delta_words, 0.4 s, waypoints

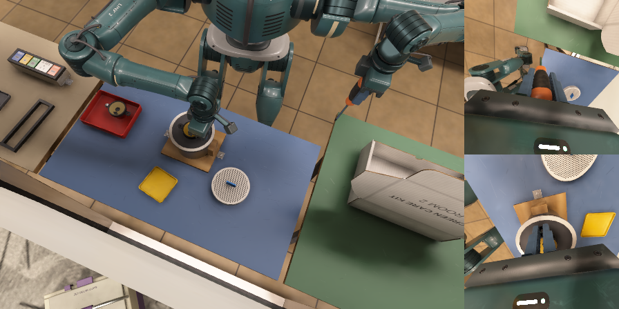R -37 783 390, -1 100 1, -38 0 -92, 8. L 359 616 430, 0 100 0, -32 1 -95, 29. Base. Camera 903, 5 92 38, 100 -5 0

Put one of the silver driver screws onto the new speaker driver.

R right 0 tipaway 0 open 15 L right 0 close 29 B500500500
